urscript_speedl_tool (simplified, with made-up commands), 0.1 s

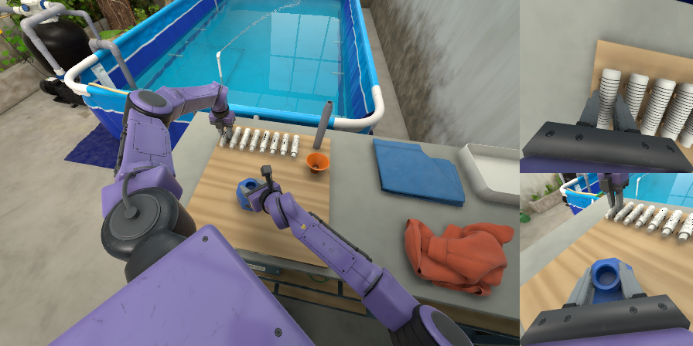R -30 584 388, -45 55 71, 84 0 53, 44. L -150 643 706, 2 99 10, 98 0 -21, 26. Base. Head 47 53. Camera 678, 0 80 61, 100 0 0

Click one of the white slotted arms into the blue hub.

right: speedl(in_tool([-0.032, 0.025, -0.048, -0.46, 0.00, 0.30]), a=5)
right: rq_move(163)
left: speedl(in_tool([-0.027, 0.059, -0.118, 0.00, 0.00, 0.00]), a=5)
left: rq_move(255)
set_base([0.000, 0.000, 0.00])
set_head([0.00, 0.00])
